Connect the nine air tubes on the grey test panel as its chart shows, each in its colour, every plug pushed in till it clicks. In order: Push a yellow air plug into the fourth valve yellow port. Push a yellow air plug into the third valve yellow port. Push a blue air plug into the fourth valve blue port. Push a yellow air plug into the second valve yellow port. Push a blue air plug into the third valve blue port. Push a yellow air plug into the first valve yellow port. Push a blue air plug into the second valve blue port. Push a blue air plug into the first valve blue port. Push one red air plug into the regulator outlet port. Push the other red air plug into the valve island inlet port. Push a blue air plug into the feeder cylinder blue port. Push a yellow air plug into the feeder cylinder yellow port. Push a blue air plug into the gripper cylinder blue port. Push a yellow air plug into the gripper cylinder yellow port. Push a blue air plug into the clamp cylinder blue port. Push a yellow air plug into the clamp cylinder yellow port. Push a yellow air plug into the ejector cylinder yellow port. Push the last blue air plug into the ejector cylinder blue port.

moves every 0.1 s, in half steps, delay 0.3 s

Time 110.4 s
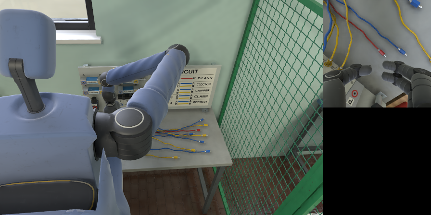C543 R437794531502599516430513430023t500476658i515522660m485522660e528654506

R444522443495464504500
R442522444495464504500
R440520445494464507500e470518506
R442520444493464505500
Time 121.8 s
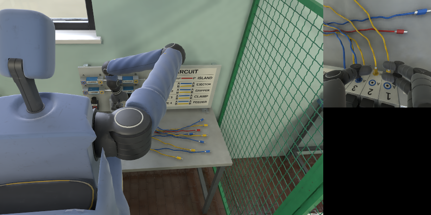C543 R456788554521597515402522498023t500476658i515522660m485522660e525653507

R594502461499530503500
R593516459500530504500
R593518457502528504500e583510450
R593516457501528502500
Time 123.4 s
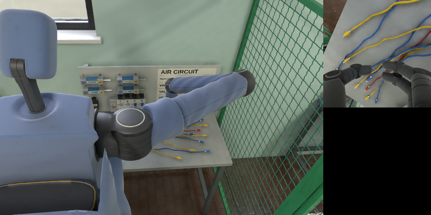C543 R541798519516599502436509577023t500476658i515522660m485522660e596655458

R593516457504528500500
R591516458505528502500
R591516458505528502500
R583516461504526500500
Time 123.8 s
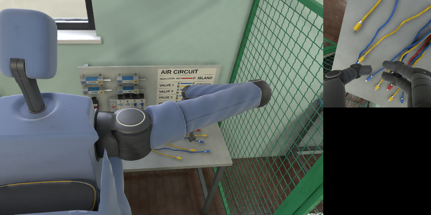C543 R562803510515599502455505589023t500476658i515522660m485522660e607655441

R574514465504524498500
R556508472504518498500
R537504480503512501500
R518500490
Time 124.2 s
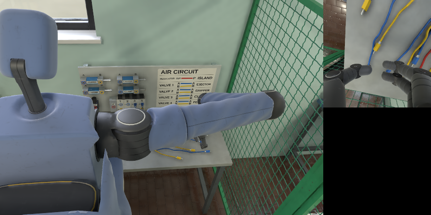C543 R583808501514599502474502597023t500476658i515522660m485522660e614655426

hold
hold
hold
hold
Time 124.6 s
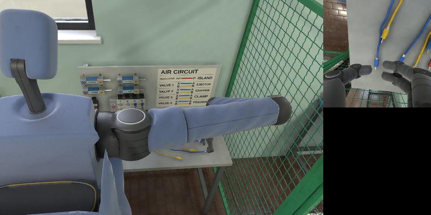C543 R592810497513599502484500599023t500476658i515522660m485522660e617655419

R498510496e495498515
R498524494e490508524
R497532497e490514524
R498536494
R498530496
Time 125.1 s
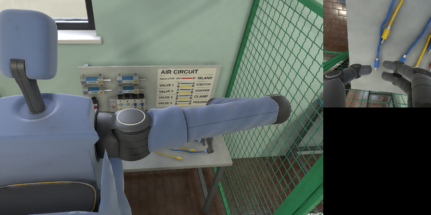C543 R592812497514599502484500599023t500476658i515522660m485522660e616655420

R498524494
R497522497
R498518496
R499508498
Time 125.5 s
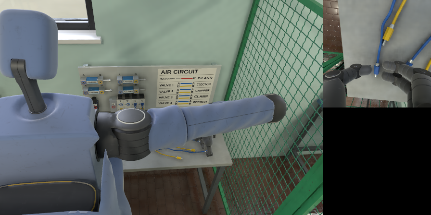C543 R592820497514599502484500599023t500476658i515522660m485522660e615657424

hold
hold
R498500496499500498500t500504500i500498502m500496500
Rt500505500i500497502m500495500
Rm500495500
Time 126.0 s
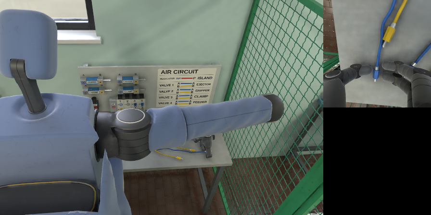C543 R592823497513599502484500599022t500476658i515521658m485522660e614659426

R500498494t500504500i500497502m500495500
Rt500503500i500497502m500495500
Rt500503500i500496501m500495500
R498500496t500499500i500496501m500499500
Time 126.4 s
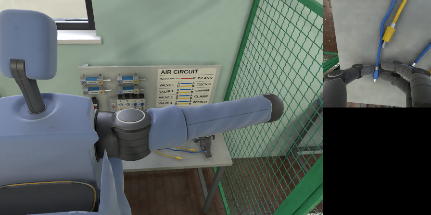C543 R592823497514599502484500599014t500481658i515518659m485518660e614659426

Ri500496501
Ri500496501
Ri500496501
Ri500496501
